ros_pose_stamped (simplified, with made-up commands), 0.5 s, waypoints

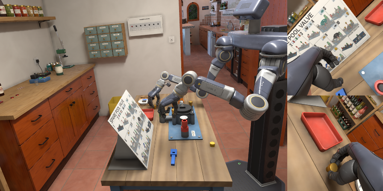R 559 -377 27, 0 0 -100, 98 18 0, 19, tips 15 28 125, 24 61 125, 6 63 126, -10 43 56, -22 42 51. L 608 112 165, -1 0 -100, -87 49 1, 35, tips 15 -22 125, 24 -72 125, 6 -71 125, -10 -41 66, -21 -39 60. Base. Camera 923 1073 659, -18 -92 -34, -97 23 -10
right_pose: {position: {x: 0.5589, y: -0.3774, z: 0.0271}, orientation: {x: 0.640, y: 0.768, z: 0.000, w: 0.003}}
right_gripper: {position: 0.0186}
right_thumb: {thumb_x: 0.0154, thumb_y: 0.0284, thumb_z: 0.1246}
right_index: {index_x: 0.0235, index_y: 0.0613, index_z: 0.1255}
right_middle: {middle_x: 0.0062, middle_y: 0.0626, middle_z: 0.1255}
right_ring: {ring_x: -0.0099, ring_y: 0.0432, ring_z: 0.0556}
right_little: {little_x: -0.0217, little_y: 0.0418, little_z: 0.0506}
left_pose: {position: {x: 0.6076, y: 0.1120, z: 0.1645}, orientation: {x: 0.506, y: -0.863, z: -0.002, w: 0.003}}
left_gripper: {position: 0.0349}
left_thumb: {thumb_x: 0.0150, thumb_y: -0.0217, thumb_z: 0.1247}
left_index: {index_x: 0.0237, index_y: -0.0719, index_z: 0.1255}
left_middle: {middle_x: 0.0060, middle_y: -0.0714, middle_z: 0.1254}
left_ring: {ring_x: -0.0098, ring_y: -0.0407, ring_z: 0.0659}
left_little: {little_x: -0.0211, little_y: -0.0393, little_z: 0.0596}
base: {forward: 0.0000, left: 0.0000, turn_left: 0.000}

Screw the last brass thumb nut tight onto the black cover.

right_pose: {position: {x: 0.5507, y: -0.3633, z: 0.1779}, orientation: {x: 0.561, y: 0.828, z: 0.001, w: 0.004}}
right_gripper: {position: 0.0040}
right_thumb: {thumb_x: 0.0154, thumb_y: 0.0434, thumb_z: 0.1196}
right_index: {index_x: 0.0223, index_y: 0.0542, index_z: 0.1233}
right_middle: {middle_x: 0.0060, middle_y: 0.0545, middle_z: 0.1224}
right_ring: {ring_x: -0.0100, ring_y: 0.0435, ring_z: 0.0554}
right_little: {little_x: -0.0213, little_y: 0.0418, little_z: 0.0506}
left_pose: {position: {x: 0.6060, y: 0.1112, z: 0.1657}, orientation: {x: 0.504, y: -0.864, z: -0.002, w: 0.002}}
left_thumb: {thumb_x: 0.0148, thumb_y: -0.0218, thumb_z: 0.1247}
left_index: {index_x: 0.0234, index_y: -0.0722, index_z: 0.1249}
left_middle: {middle_x: 0.0060, middle_y: -0.0715, middle_z: 0.1254}
left_ring: {ring_x: -0.0098, ring_y: -0.0407, ring_z: 0.0661}
left_little: {little_x: -0.0216, little_y: -0.0393, little_z: 0.0597}
